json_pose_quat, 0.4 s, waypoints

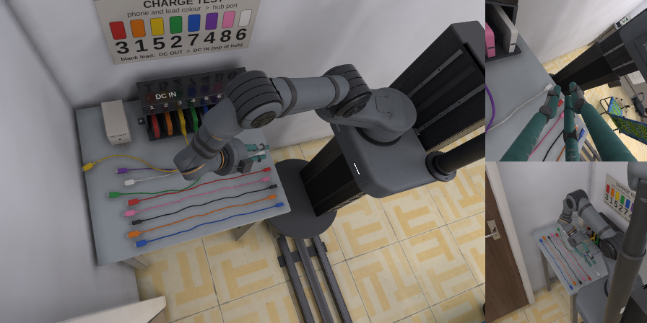R 355 -57 99, -80 -18 -57, -56 -12 82, 23. Base. Camera 678 267 960, -27 -32 -91, -94 30 17
{"arm": {"position": [0.355, -0.057, 0.099], "rotation": [0.361, 0.691, -0.556, -0.288], "gripper": 0.023}, "base": [0.000, 0.000, 0.000]}

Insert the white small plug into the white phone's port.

{"arm": {"position": [0.326, -0.045, 0.074], "rotation": [0.326, 0.629, -0.626, -0.325]}}
